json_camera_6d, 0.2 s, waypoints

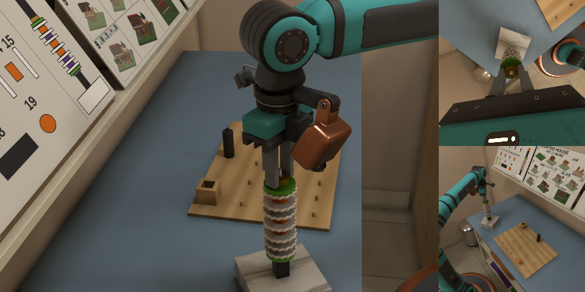R 93 43 857, 7 85 52, 68 -42 60, 27. Camera 1564, -7 -85 -52
{"arm": {"position": [0.093, 0.043, 0.857], "rotation": [-0.727, -0.315, 0.611, 0.684, -0.420, 0.597], "gripper": 0.027}}

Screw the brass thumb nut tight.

{"arm": {"position": [0.093, 0.043, 0.857], "rotation": [0.191, -0.524, 0.830, 0.979, 0.042, -0.199], "gripper": 0.000}}
